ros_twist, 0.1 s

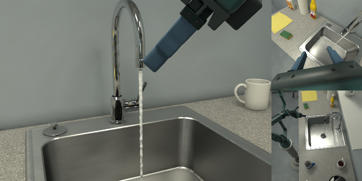R 273 222 1190, 58 38 -72, 71 -67 22, 70. Camera -39 384 1232, 90 -35 -27, -37 -93 -1

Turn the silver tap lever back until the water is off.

twist: {linear: {x: 0.157, y: -0.120, z: -0.043}, angular: {x: 0.04, y: -0.16, z: -0.12}}
gripper: {position: 0.044}
